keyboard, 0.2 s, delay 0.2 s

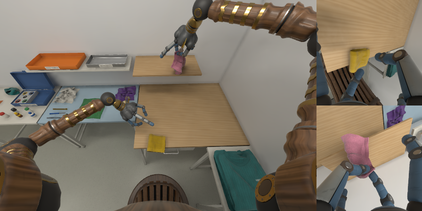R 126 387 739, -21 88 42, -39 -47 79, 1, tips 0 -11 174, 115 0 177, -1 10 174, -115 0 177. L -112 733 444, 64 77 -1, 49 -40 77, 49, tips 0 34 179, 146 0 157, 0 -35 179, -146 0 157. Base. Head 0 52. Camera 1729, 0 79 61, 100 0 0

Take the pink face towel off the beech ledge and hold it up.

R> a3 f2 s23 i1 q4 j1 x1 L> a8 r6 w12 k4 q4 l5
